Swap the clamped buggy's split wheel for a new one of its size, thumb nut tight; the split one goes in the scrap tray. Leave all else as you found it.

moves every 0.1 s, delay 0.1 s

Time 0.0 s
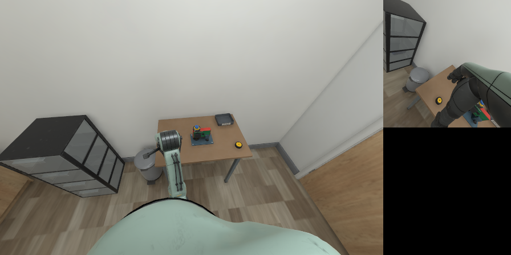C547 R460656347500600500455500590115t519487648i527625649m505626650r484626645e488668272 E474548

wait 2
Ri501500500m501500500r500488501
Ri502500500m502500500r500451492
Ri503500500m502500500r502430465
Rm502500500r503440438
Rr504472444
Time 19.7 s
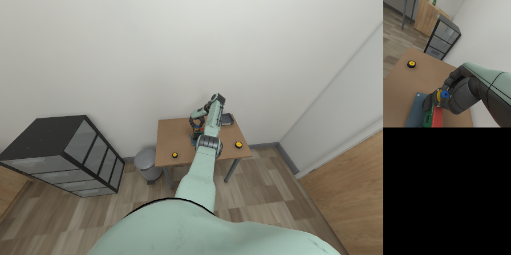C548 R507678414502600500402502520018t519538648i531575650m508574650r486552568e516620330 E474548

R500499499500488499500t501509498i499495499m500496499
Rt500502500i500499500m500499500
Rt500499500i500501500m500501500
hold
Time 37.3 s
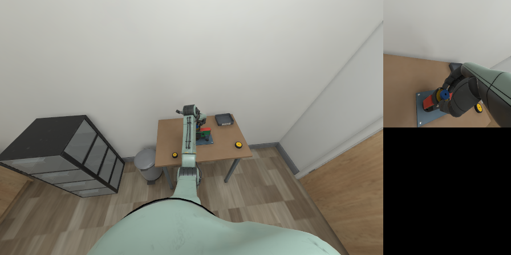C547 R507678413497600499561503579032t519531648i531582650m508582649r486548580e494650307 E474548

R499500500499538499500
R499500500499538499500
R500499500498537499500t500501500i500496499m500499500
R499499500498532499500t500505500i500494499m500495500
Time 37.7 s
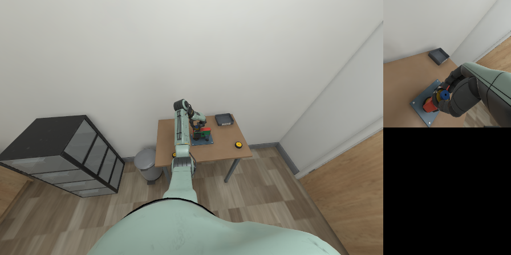C547 R507678414497600501595503532032t519531648i531582650m508582649r486548580e488641317 E474548

R499499500499528499500t500508501i500494500m500492501
R500500500499526500500t500504500m500496500
R500499500499521500500t500501500i500496500m500495500
R500500500499511500500t501504499i499498499m500498499
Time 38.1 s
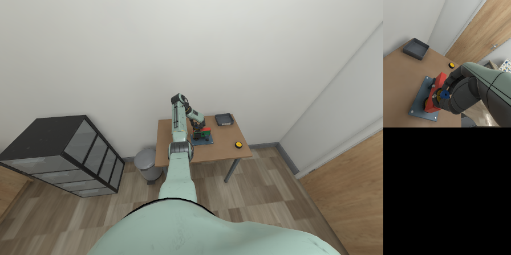C547 R506678414497600501599503487022t519535649i531576650m508576650r486548580e485627328 E474548

R500500500t502511497i499496498m500495498r500501497
Rt503517495i499495498m499494497r500500496
Ri499494498m499494497
R500499500500495500500m499493497r500500497
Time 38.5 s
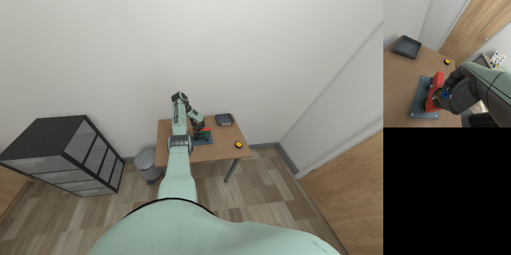C548 R506678414497600500597503477020t519536648i531575649m508575650r486549577e485622331 E474548

R501499500500485500500i499493498r500500497
R501499499501477500500t502514496m500494498r500500497
R501499500501475500500r500501497
R500499500500471500500r500501497
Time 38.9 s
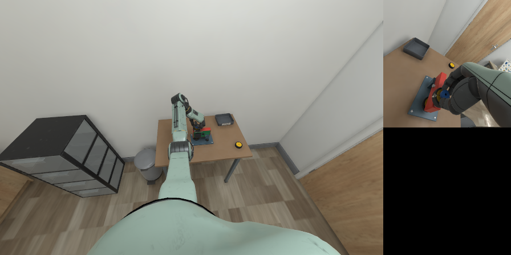C548 R506678413497600500600503497019t520537648i531576650m507574649r487548573e486631325 E474548

R500500500500465500500
R500500500501462501500t500514496r500501497
R500500500501462501500
R500500500500462500500
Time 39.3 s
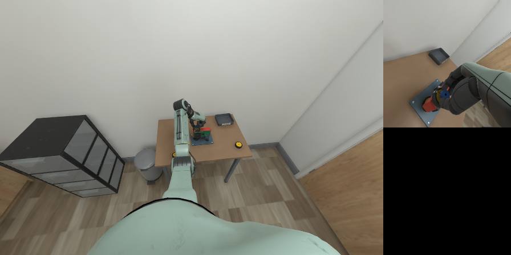C547 R506678413498600499588503547019t520537648i531576650m508574649r486550570e489644314 E474548

R500500500500462500500r500501498
R500500500500462501500
R500500500500463501500
R500500500501463501500
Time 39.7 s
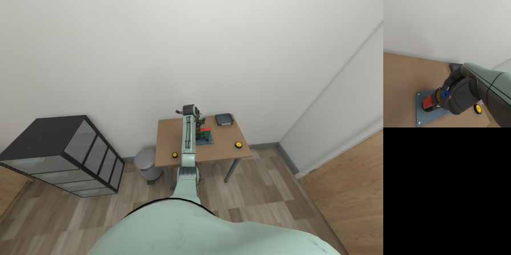C547 R507678413499600497548503588019t520537648i531576650m508574649r486551567e495651306 E474548

R500500499501463501500
R500500499500463501500
R500500500500463501500
R500499499500463501500
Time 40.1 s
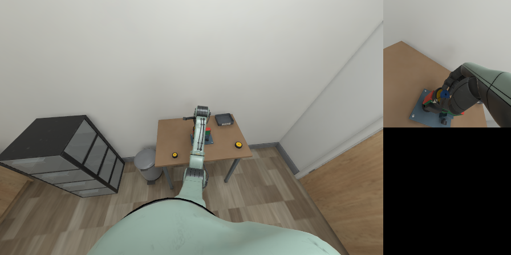C548 R507678413501600498493503600019t520537648i531576650m508574649r486551567e502651306 E474548

R500499499500462500500
R500500499499462500500
R500499499499463501500
R500499499500465501500
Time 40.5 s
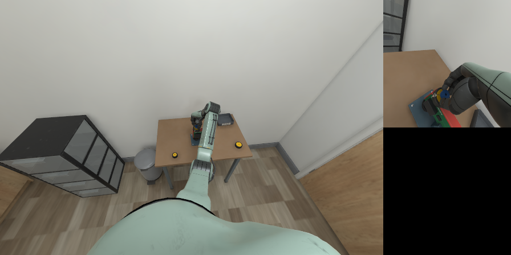C548 R507678413502600498440503580019t519537648i531576650m508574649r486551567e510643313 E474548

R500499499500467501500
R500499499499471500500
R500499499499478500500
R500499498500484500500
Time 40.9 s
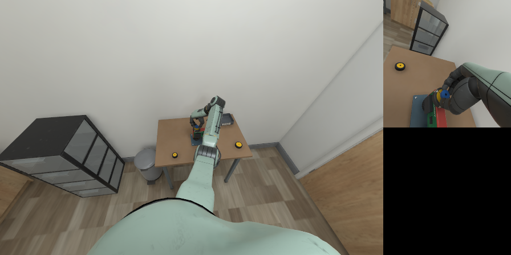C548 R507678414502600499409502541019t519537648i531576650m508574650r486551567e515629324 E474548

R500499498500486500500
R500499499499486500500
R500499499499486500500
R500499499500486499500
